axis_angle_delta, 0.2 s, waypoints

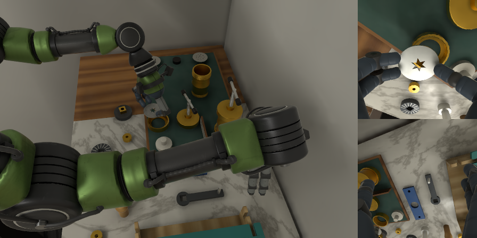R 623 -218 168, 13 5 -99, -39 -91 -10, 126, tips 0 -75 146, 12 74 147, -12 74 147. L 464 84 62, -1 0 -100, 37 -93 -1, 43, tips 0 31 129, 12 -30 131, -12 -30 131. Base. Camera 344 -478 720, 22 59 -78, 94 -33 1

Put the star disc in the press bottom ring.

right position: 0.0 0.0 0.0; rotation: -0.27 -0.96 -0.02 0.1
left position: -0.2 -0.7 0.0; rotation: -0.11 -0.02 0.99 2.2; gripper: 2.8; thumb: 0.0 -0.4 -0.1; index: 0.0 0.4 -0.1; middle: 0.0 0.4 -0.1
base: 0.0 0.0 0.0
